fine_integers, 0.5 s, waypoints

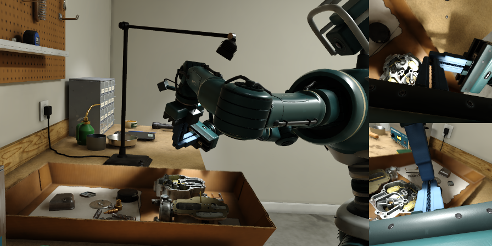R 416 324 155, 6 98 -21, 91 4 42, 3. L 405 338 180, 42 -22 -88, -6 -98 21, 6. Camera -231 1007 368, 67 -73 -16, -73 -68 6
41583,32408,15533,-11435,-16977,-14241,335,40479,33806,17995,28516,-256,6327,619

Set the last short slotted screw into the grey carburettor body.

41528,31547,15735,-11430,-16982,-14243,1235,40398,33901,18195,28598,-264,6250,397
